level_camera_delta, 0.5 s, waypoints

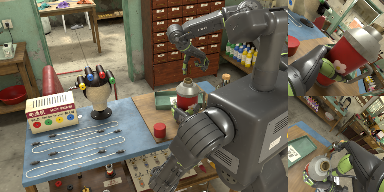R 207 555 1105, 1 100 -1, 94 -1 34, 80, tips 15 -1 124, 23 94 125, 7 94 125, -10 40 66, -22 39 59. L 180 761 1102, 43 21 88, 90 2 -44, 96, tips 19 12 123, 23 -110 123, 4 -102 126, -13 -102 122, -28 -104 102. Base. Camera 859, -3 53 85, 100 5 0

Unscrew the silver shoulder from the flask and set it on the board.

R472515497501500501500t500501500i501500500m500500500r500500499l500500499 L500502500499500499491t501447501i498534506m498517501r501509501l500500500 B500500500
